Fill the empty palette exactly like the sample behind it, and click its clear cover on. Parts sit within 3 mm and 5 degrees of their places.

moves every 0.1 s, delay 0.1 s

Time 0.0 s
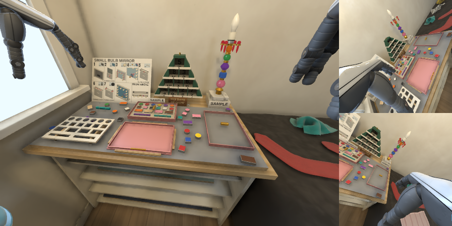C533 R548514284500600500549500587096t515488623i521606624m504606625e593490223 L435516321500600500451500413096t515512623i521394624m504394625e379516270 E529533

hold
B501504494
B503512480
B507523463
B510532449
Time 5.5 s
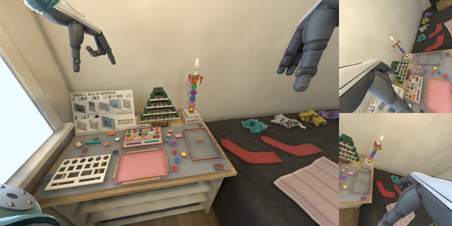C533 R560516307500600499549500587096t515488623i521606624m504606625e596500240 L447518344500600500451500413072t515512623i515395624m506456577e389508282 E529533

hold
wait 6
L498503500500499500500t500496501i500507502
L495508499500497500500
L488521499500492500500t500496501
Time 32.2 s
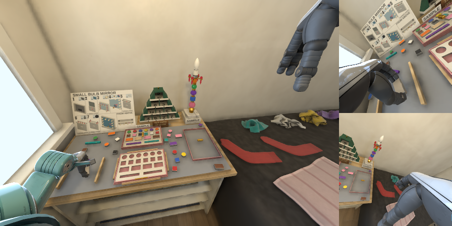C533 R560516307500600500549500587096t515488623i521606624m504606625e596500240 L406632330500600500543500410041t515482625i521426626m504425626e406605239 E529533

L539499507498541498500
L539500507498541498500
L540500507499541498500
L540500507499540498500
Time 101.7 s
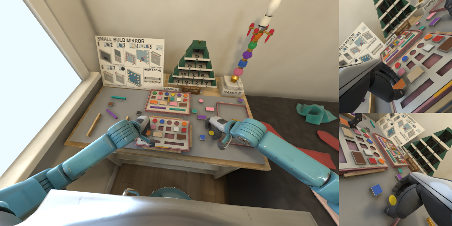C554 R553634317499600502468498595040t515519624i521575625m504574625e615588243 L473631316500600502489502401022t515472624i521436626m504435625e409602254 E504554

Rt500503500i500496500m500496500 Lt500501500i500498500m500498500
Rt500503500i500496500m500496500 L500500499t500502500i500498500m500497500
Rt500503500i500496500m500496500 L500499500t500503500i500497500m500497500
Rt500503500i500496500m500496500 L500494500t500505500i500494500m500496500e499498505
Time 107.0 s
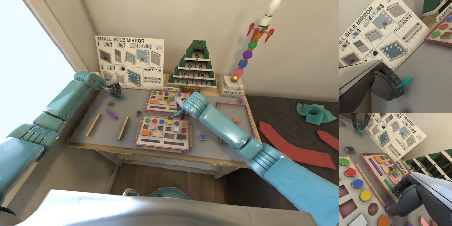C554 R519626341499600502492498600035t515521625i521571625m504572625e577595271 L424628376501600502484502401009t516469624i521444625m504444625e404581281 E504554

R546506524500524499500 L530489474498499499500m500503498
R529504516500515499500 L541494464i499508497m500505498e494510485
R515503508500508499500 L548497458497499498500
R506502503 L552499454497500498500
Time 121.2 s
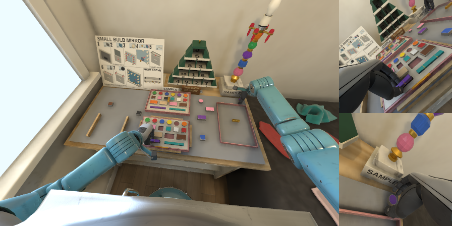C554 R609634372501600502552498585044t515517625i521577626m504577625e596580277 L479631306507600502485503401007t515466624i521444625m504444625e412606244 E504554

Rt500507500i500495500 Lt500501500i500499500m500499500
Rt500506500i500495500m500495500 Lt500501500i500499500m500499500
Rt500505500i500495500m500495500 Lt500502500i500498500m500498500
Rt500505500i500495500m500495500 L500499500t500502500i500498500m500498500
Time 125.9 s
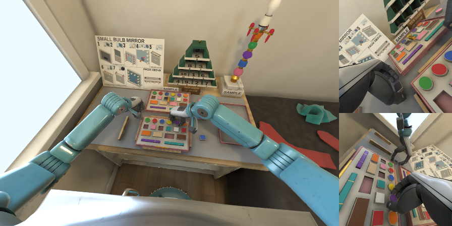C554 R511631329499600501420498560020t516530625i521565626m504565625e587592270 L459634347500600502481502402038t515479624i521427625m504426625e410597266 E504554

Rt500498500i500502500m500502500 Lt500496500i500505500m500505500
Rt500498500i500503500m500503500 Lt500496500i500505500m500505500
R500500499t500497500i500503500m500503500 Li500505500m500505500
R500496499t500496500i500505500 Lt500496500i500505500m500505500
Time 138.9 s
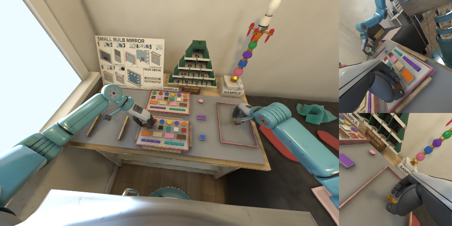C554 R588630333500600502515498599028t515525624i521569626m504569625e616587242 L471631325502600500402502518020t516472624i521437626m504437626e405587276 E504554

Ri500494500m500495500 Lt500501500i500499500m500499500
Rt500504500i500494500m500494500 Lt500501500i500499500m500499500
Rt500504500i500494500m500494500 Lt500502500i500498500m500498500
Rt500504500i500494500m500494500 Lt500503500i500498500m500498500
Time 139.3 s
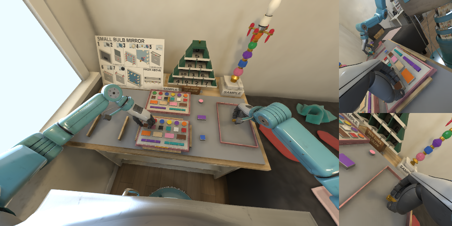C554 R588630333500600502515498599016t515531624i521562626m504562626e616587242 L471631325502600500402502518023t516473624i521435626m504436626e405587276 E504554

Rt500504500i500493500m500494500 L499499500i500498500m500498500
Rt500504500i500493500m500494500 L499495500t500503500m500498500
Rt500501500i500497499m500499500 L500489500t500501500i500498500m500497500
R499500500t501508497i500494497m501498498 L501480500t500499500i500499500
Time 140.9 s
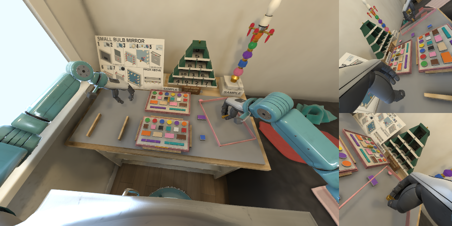C554 R566616329499600502477498597007t515534624i521556626m505557625e615585248 L445612353500600499418500443028t516475624i521432626m504432625e396577278 E504554

R449500492500475501500 L490500511501492500500
R449499492500474501500
R450499492500474501500 L500500501500499501500
R450499492500475501500
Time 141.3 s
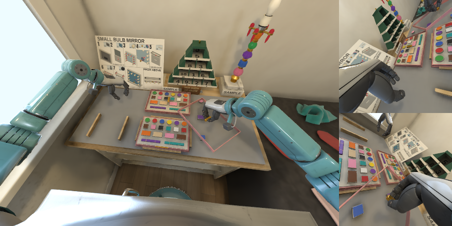C554 R544616326498600501443498582007t515534624i521556626m505557625e608588256 L440612359501600500428500430028t516475624i521432626m504432625e396577278 E504554

R450500492500475501500
R449501493499474501500
R449503493499474501500
R450506492500475501500
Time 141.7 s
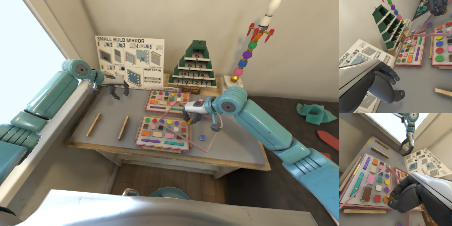C554 R522616322497600500416497555007t515534624i521556626m505557625e598589267 L440612359500600500429499430028t516475624i521432626m504432625e396577278 E504554

R452508492500476501500
R458509493500479501500
R466508495500483500500
R478506497500489500500
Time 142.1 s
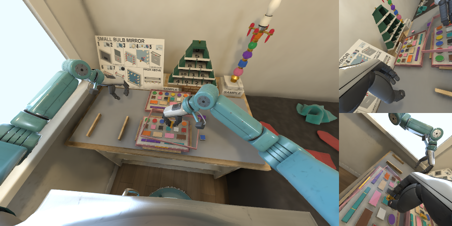C554 R502620319496600498403497523007t515534624i521556626m505557625e584589275 L440612359500600500429499430028t516475624i521432626m504432625e396577278 E504554

R489503498500494500500
R496501499 L500500500
hold
hold
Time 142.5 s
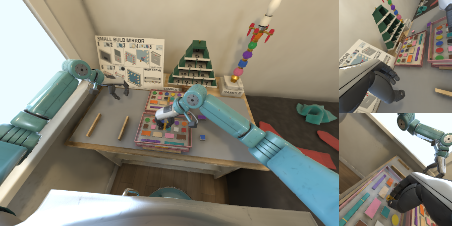C554 R496622318497600498401497511007t515534624i521556626m505557625e578588278 L440612359500600500429499430028t516475624i521432626m504432625e396577278 E504554

hold
hold
R500503500502501501500 Lt499506500i500494499m500494500
R499506499503502501500 Lt499512500i500488499m500488500
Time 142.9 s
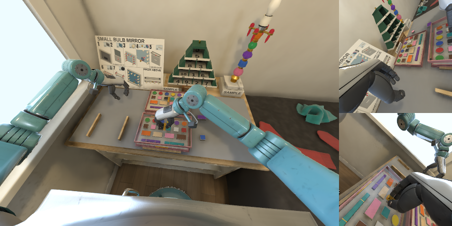C554 R496622318496600498401497512007t515534624i521556626m505557625e578588278 L440612359500600500429500430028t516475624i521432626m504432625e396577278 E504554

R499508499 Lt500515500i500485500m500485500
R499508500
R499507500
R499505500
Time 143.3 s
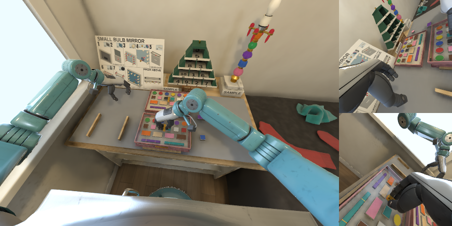C554 R495625318496600500401496513007t515534624i521556626m505557625e578590276 L440612359500600500429500430056t515488624i521418625m504417625e396577278 E504554

R497503500
R494501501
R495500500499500499500
R496499499499500498500t503519494i499489496
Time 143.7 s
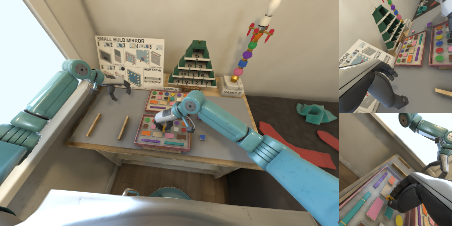C554 R494627318496600500401496513007t515533624i521554625m505555625e577590276 L440612359500600500429499430059t515490624i521416625m504416625e396577278 E504554

R497499497
R498499495
R499500494502500500500
R499501496503500500500
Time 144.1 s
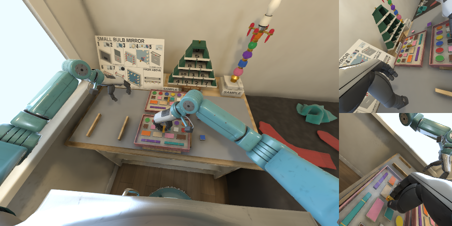C554 R494627317498600500401498513007t515533625i520554625m505555625e576590276 L440612359500600500429499430059t515490624i521416625m504416625e396577278 E504554

R500502499
R500502501501500500500
R500502501
hold
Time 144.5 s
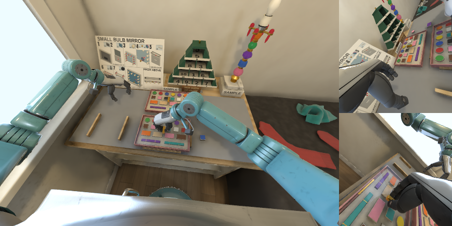C554 R494627317498600503401498513007t515533624i521555626m505556625e577591276 L440612359500600500429500430059t515490624i521416625m504416625e396577278 E504554

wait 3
R500500500
hold
R500500500
hold
hold
R500502500
R500505500
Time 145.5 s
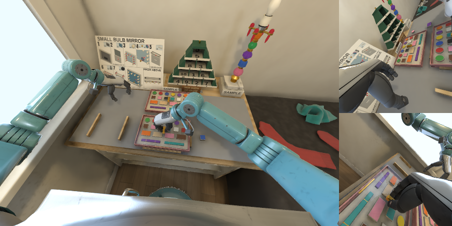C554 R494628317498600503401498513007t515533624i521555626m505556625e578591275 L440612359500600500429500430059t515490624i521416625m504416625e396577278 E504554

R500507500
R500510500
R500512500
R501515500t502519493i500489495
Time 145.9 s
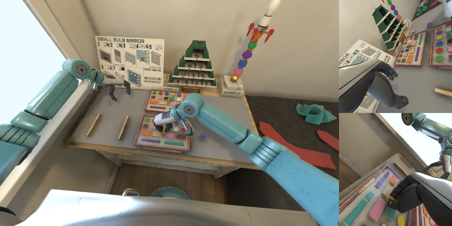C554 R494628317497600503401497513006t515533624i520554625m505555625e577591275 L440612359500600500429500430059t515490624i521416625m504416625e396577279 E504554

R501516500
R501518500
hold
R501518499
hold
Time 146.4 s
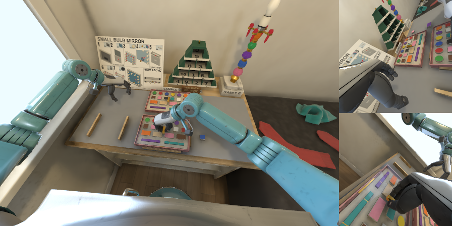C554 R494628318498600504401497514006t516533624i522554625m505555625e577591276 L440612359500600500429500430059t515490624i521416625m504416625e396577279 E504554

hold
R501519499
R502520499
hold
R502521499
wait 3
R502518499
R502514499
R502509499
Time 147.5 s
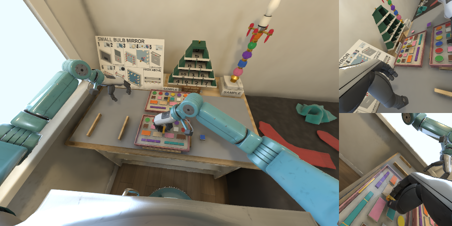C554 R494628317498600503401498513006t516533624i522554625m505555624e577591276 L440612359500600500429500430059t515490624i521416625m504416625e396577279 E504554

R502505499
R502503499
R502502499
R501502499
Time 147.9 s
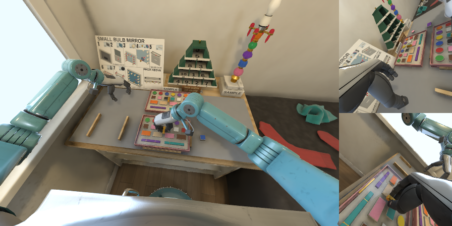C554 R495628317498600503401498513006t515533624i522555625m505556625e578591275 L440612359500600500429500430059t515490624i521416625m504416625e396577278 E504554

hold
hold
R501501500
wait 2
R500501501
R499501500
R499501499
R500501498
R501500498
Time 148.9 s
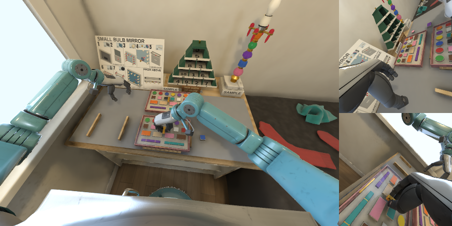C554 R495628317498600503401498514007t515534624i522555625m505556625e578591275 L440612359500600500429500430059t515490624i521416625m504416625e396577278 E504554

R501500499
R501501500
R500501501t502517495i498487495m500494497
hold
hold
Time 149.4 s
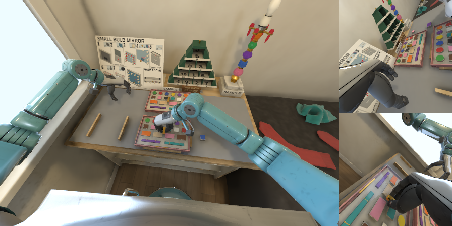C554 R495628317498600503401498513007t515533624i521555625m504556625e578591275 L440612359500600500429500430059t515490624i521416625m504416625e396577278 E504554

hold
R500502501
R500505501
R500508500
R500510500
R500513500
R501516500t502519494i499488495m500495498
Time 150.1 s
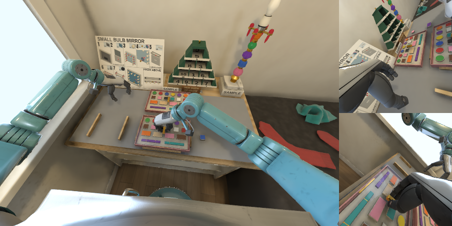C554 R494628317498600503401497513006t515533624i521554625m504556625e578591275 L440612359500600500429500430059t515490624i521416625m504416625e396577279 E504554

R501517500
R501517501
R501518501
hold
hold
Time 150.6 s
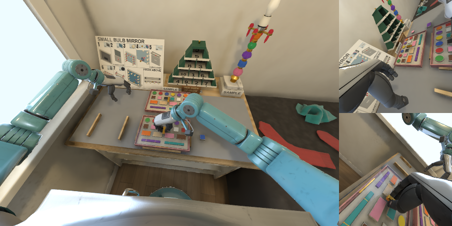C554 R494629317498600503401498513006t515533624i520554625m504555625e577591276 L440612359500600500429500430059t515490624i521416625m504416625e396577279 E504554

hold
R501510500t501510497i500494498m500498499
R501503501t499500500i500499500m500499500
R501501501t500499500i500501500m500501500
Rt500498500i500502500m500502500
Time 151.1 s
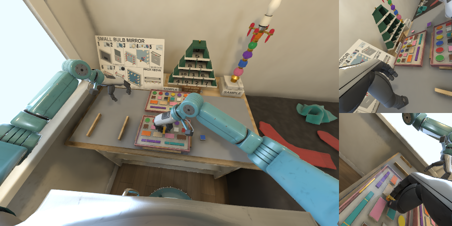C554 R495628316499600502401498513009t515532625i521555626m504556625e578591275 L440612359500600499429499430059t515490624i521416625m504416625e396577278 E504554

Rt500498500m500503500
R500500501t500497500i500502500m500503500
R500494500t500491500i500512499m500509500
R500486500t500484499i500516499m500514500
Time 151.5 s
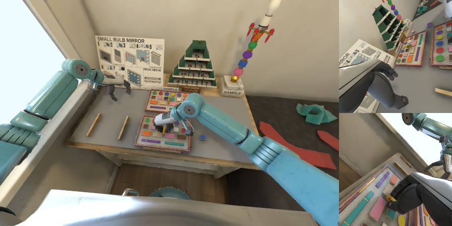C554 R495628317498600503401498514013t515530624i521558626m504559625e578591275 L440612359500600500429500430059t515490624i521416625m504416625e396577278 E504554

R500471500t500483500i500519500m500518500
R501459500t500483500i500518500m500519500
R503455499t500491500
R509460497t500496500m500507500
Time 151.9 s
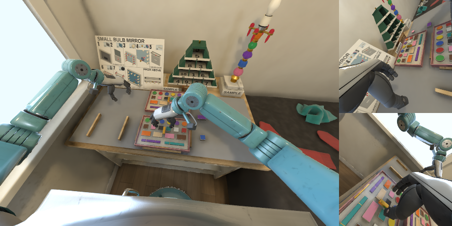C554 R495615317498600503401498514054t515511624i521580625m504580625e578588278 L440612359500600500429500430059t515490624i521416625m504416625e396577278 E504554

R520472493
R531486489
R536497487
R535503487
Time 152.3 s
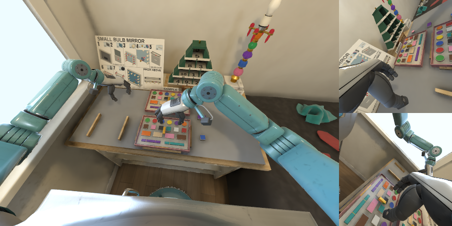C554 R505605313498600503401498514060t515509624i521584625m504584625e585584279 L440612359500600500429500430059t515490624i521416625m504416625e396577278 E504554

R525505490
R514505494
R505503498
hold
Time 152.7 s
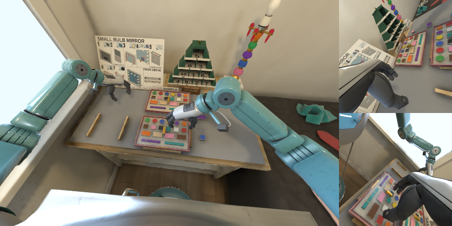C554 R514606309498600503401498513060t515509624i521584625m504584625e595585273 L440612359500600500429500430059t515490624i521416625m504416625e396577278 E504554

hold
R500500500
hold
hold
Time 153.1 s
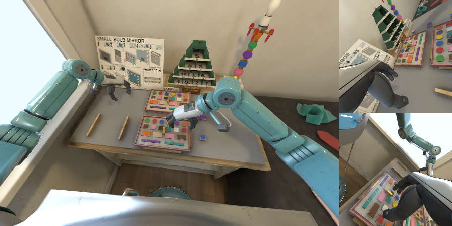C554 R514606310498600503401498513060t515509624i521584625m504584625e595585273 L440612359500600500429500430059t515490624i521416625m504416625e396577278 E504554

hold
hold
hold
hold
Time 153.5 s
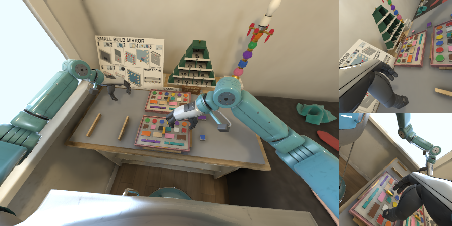C554 R514606310498600503401498513060t515509624i521584625m504584625e595585273 L440612359500600500429500430059t515490624i521416625m504416625e396577278 E504554

done
